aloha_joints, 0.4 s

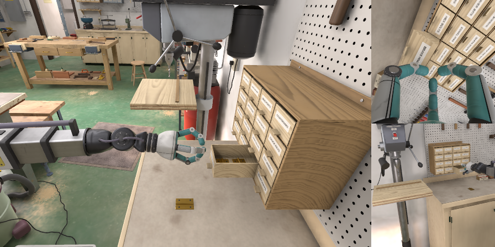R joints 83 68 70 -40 -10 40, 119 -818 219, 0 -99 -14, 0 -14 99, 21, tips 0 -18 133, 16 10 132, -16 9 133. Torso joints 683. Camera -362 -738 606, 85 -3 -52, -2 -100 3
[1.452, 0.068, 0.070, -0.692, -0.181, 0.699, 0.15, 0.000, -0.018, 0.133, 0.016, 0.010, 0.132, -0.016, 0.009, 0.133, 0.683]

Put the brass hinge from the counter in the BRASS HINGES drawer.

[1.460, 0.066, 0.068, -0.385, -0.284, 0.196, 0.15, 0.000, -0.018, 0.133, 0.016, 0.009, 0.132, -0.017, 0.010, 0.133, 0.683]
